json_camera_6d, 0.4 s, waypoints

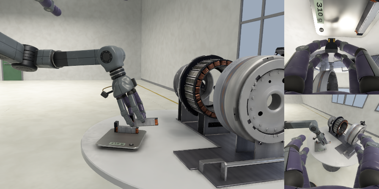R -112 -210 473, 42 17 89, 91 -3 -42, 151, tips 22 -87 176, 22 87 176, -22 87 176, -22 -87 176. L -18 98 892, 39 92 8, 14 -15 98, 17, tips 22 17 175, 22 -19 175, -22 -18 175, -22 18 175. Camera 336, 1 -99 -15
{"right": {"position": [-0.112, -0.210, 0.473], "rotation": [0.044, -0.986, 0.163, 0.907, -0.029, -0.420], "gripper": 0.151, "thumb": [0.022, -0.087, 0.176], "index": [0.022, 0.087, 0.176], "middle": [-0.022, 0.087, 0.176], "ring": [-0.022, -0.087, 0.176]}, "left": {"position": [-0.018, 0.098, 0.892], "rotation": [-0.910, 0.371, 0.183, 0.138, -0.145, 0.980], "gripper": 0.017, "thumb": [0.022, 0.017, 0.175], "index": [0.022, -0.019, 0.175], "middle": [-0.022, -0.018, 0.175], "ring": [-0.022, 0.018, 0.175]}}

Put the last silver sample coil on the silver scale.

{"right": {"position": [-0.113, -0.210, 0.472], "rotation": [0.044, -0.986, 0.164, 0.907, -0.030, -0.421], "gripper": 0.151, "thumb": [0.022, -0.087, 0.176], "index": [0.022, 0.087, 0.176], "middle": [-0.022, 0.087, 0.176], "ring": [-0.022, -0.087, 0.176]}, "left": {"position": [-0.098, 0.112, 0.925], "rotation": [-0.921, 0.313, 0.230, 0.195, -0.141, 0.971], "gripper": 0.002, "thumb": [0.022, -0.012, 0.160], "index": [0.022, 0.021, 0.152], "middle": [-0.022, 0.023, 0.152], "ring": [-0.022, -0.023, 0.151]}}
